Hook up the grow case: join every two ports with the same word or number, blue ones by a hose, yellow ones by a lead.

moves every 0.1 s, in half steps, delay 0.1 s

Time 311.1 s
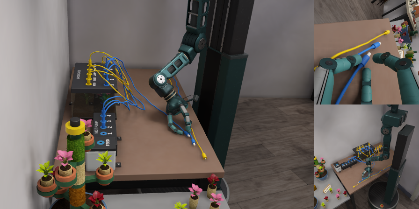C527 R547687552533553422431457442024t500481651i519511653m483510652e555614626

hold
Rt500503501m503498501
R502504498t500502499i495497497m504498498
Rt500507497i490494494m509495495
Rt500510496i487492493m513492493
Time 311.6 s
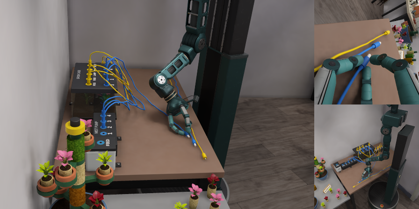C527 R547687551533553422431457442014t500484651i513507651m487508652e554614626

hold
Rt500509496
hold
R500500500
R500494500
R500486500
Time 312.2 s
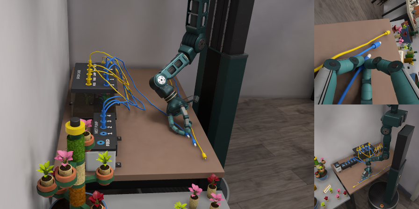C527 R547687551533553422430457442005t500486651i503502647m488507652e554614626

R499470504t500505498i502501502m508495496
R497460507
R499472506i502501501
R500490502t500505498i503501501m506496497
Rt500503498i503502501m504497497
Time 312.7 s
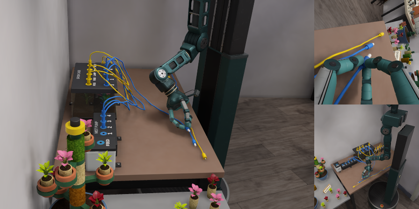C527 R547681552533553422431458442006t500485652i505503648m488507652e557613629

hold
Rt500504498m505497498
Rm504497498
R500498500
R495490495
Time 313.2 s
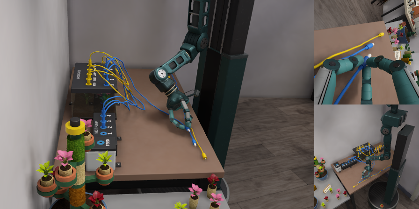C527 R547681552533553422431458442009t500485652i507504649m487507652e557613629

R487476487
R473460473499502504500
R461448462500506508500
R450444450499510515500
R440448442499514523500
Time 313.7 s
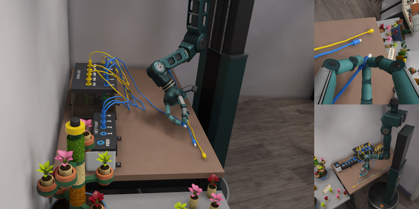C527 R540672546529554421431455444009t500485652i508504649m487507652e556613628

R435458437498516527500
R431466431496516528500
R428474428494514528500
R428482426494512528500
R428490428495512526500m505497498
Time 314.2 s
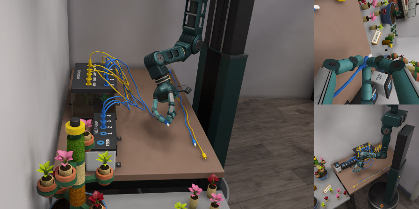C527 R522662528505555417437437454009t500485652i508504649m487507652e550614621

R428494426494512526500t500505498i499500500m506496497
R428498426493510524500t500506498i498499499m507495496
R428500426493508524500t500507497i497498498m508495495
R428502426494506526500t500508496i496498497m510494494
R430502426494506526500t500509496i496497497m511493494
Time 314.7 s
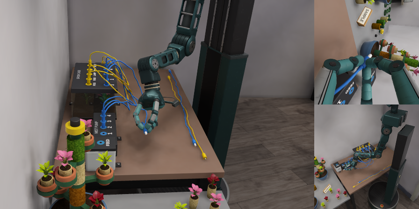C527 R503661508486549414449422464007t500485652i505503648m488507651e540612608

R438502432493504524500i496498498m511493494
R444502441494500520500t500509496m511493494
R455504453494498518500
R461504464495496515500t500509495
R472506476497496513500
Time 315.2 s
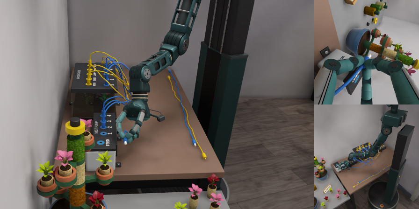C527 R488662492477540411465411470005t500485652i503502647m488507651e531607593

R478506484498496509500t500509496i499499500m510493495
R488506494t500506497i502501501m507495496
Rm507495496
Ri502501501m507495496
Rt500504498i503502502m504496498
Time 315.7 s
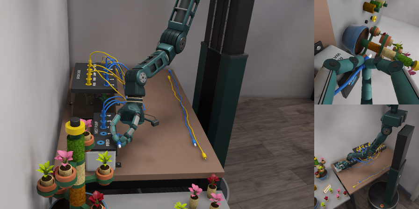C527 R484663489477537410470409470006t500485652i504503647m488507652e527604588

Rt500503499i504502503m503497499
R498502498t500502499i505503502m502498499
R493506497498498500500m502498498
R489508498496496501500m502497499
R490508500496494499500m502497499
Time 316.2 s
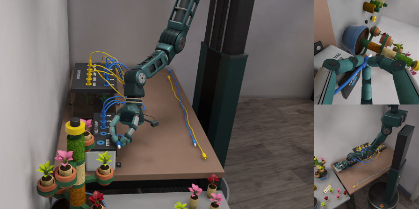C527 R484664489478537410471409471011t500484652i510506650m487507652e527603587

R492508502494494499500m502497499
R492508502494494499500m502497498
R490510500494494499500i500500501m502497499
R488510501493494497500m501498499
R490510500496496499500m501498499
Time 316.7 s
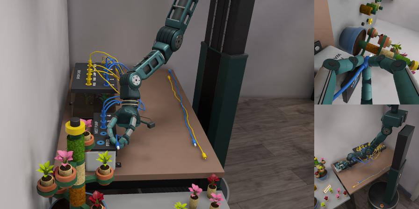C527 R482665489483531407472408474012t500484652i510506651m487508652e523601585

Rt500502499m501498499
Rt500501500m500499500
R500500502500500500500m500499500
Rm500499500
Ri497498498
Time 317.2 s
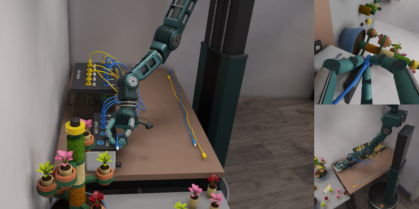C527 R482666489484530406472407475013t500485652i513507652m487507652e521600584

Ri496498498m501499500
R504496499t500506497i490494494m508495496
R508490500t500512494i483490489m516491490
R509482504499506496500t500519489i476486482m523487483
R506474507500516490500i477487483m522487484
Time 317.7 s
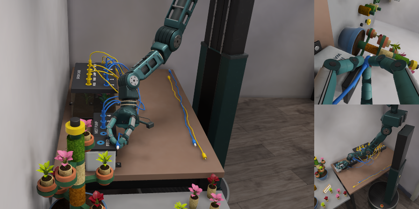C527 R482665489484530406472407475009t500486651i510506650m489506651e522601586

R502474510500526484500
R496476511500532480500m521488485
R492480512499534478500
R490480510499534478500
R490482512497532478500
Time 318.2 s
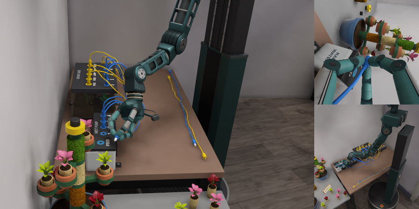C527 R481659492466534412452414485008t500486651i510506650m489506650e528606592

R489482513497532478500
R489484515499532476500
R487484515499532476500
R487486515497534476500
R487488515497534476500
